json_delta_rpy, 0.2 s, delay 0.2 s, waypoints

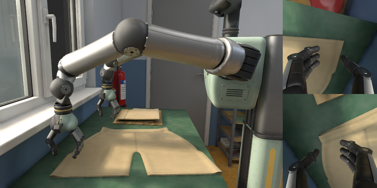R 648 -99 908, 1 -1 -100, -100 10 -1, 55, tips 0 -37 145, 23 35 146, 0 35 146, -23 35 146. L 648 320 886, 0 0 -100, 97 26 0, 56, tips 0 38 145, 23 -36 147, 0 -36 147, -23 -36 147. Base. Camera 246 931 1227, 20 -96 -18, -98 -20 1

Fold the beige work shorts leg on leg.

{"right": {"position": {"x": 8.7, "y": -4.3, "z": -14.2}, "rotation": {"roll": 0.0, "pitch": 0.1, "yaw": 6.0}, "grip": 0.44, "thumb": {"thumb_x": 0.0, "thumb_y": -0.2, "thumb_z": 0.1}, "index": {"index_x": 0.0, "index_y": 0.5, "index_z": 0.1}, "middle": {"middle_x": 0.0, "middle_y": 0.5, "middle_z": 0.1}, "ring": {"ring_x": 0.0, "ring_y": 0.5, "ring_z": 0.1}}, "left": {"position": {"x": 6.1, "y": 1.8, "z": -7.0}, "rotation": {"roll": 0.1, "pitch": -0.4, "yaw": 0.1}, "thumb": {"thumb_x": 0.0, "thumb_y": 0.0, "thumb_z": 0.2}, "index": {"index_x": 0.0, "index_y": 0.5, "index_z": 0.3}, "middle": {"middle_x": 0.0, "middle_y": 0.5, "middle_z": 0.3}, "ring": {"ring_x": 0.0, "ring_y": 0.5, "ring_z": 0.3}}, "base": {"forward": 0.0, "left": 0.1, "turn_left": 0.0}}
